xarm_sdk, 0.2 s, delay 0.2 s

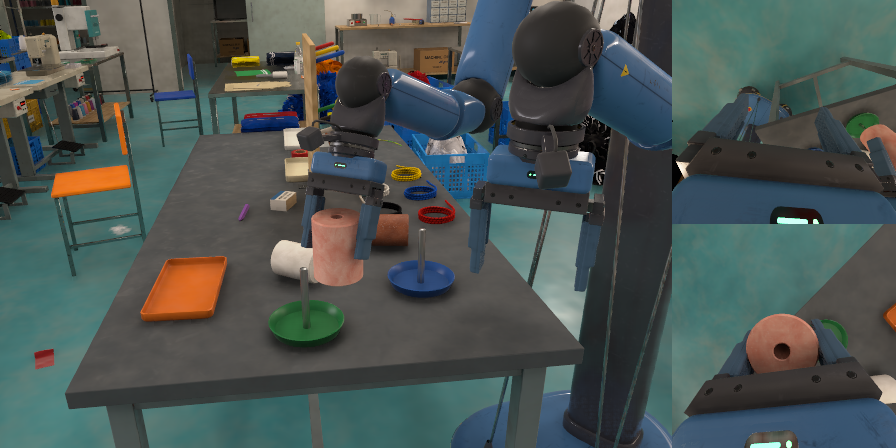R 633 -166 998, 38 10 -92, 26 -96 0, 73. L 613 104 1048, 2 -1 -100, 35 -94 1, 94. Base. Camera 1127 345 1323, -64 -66 -38, -71 70 -3
right.set_servo_cartesian([632.5, -166.1, 998.4, -180.0, -23.2, 15.2])
right.set_gripper_position(664)
left.set_servo_cartesian([612.6, 103.7, 1048.3, 179.3, -0.7, 20.7])
left.set_gripper_position(850)
base.move(0.0, 0.0, 0.0)

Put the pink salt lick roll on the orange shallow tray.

right.set_servo_cartesian([631.7, -165.5, 1000.9, -180.0, -23.2, 15.3])
right.set_gripper_position(574)
left.set_servo_cartesian([611.9, 104.4, 1048.6, 179.3, -0.7, 20.7])
base.move(12.1, -3.9, 0.9)
